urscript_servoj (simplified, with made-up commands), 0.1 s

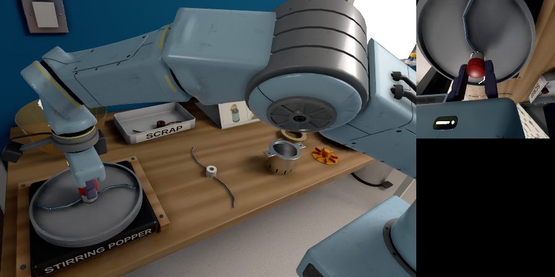R joints -68 63 -38 60 14 80 96, 470 527 81, 0 0 -100, 100 7 0, 30. Torso joints 498. Camera 75 541 440, 67 -48 -57, -51 -85 11
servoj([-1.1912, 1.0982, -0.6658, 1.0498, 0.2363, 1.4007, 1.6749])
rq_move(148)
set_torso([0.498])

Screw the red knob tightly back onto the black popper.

servoj([-1.2445, 1.1178, -0.7916, 1.0959, 0.3481, 1.4272, 2.1093])
rq_move(255)
